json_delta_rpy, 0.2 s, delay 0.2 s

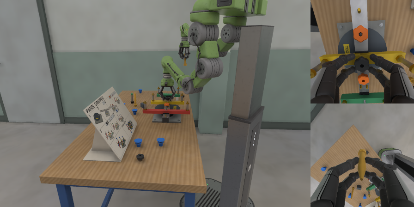R 603 -452 369, 0 0 -100, -100 7 0, 11, tips 19 -13 147, 18 13 147, -18 6 144, -18 -6 144. L 416 48 141, 0 -1 -100, 87 50 0, 33, tips 18 25 146, 18 -25 147, -18 -25 146, -18 24 147. Base. Camera -398 1115 572, 62 -71 -33, -76 -65 -2

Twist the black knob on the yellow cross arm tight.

{"right": {"grip": 0.00}, "left": {"position": {"x": -0.3, "y": 0.0, "z": -0.6}, "rotation": {"roll": 0.1, "pitch": 0.0, "yaw": 24.9}, "grip": 0.27}}
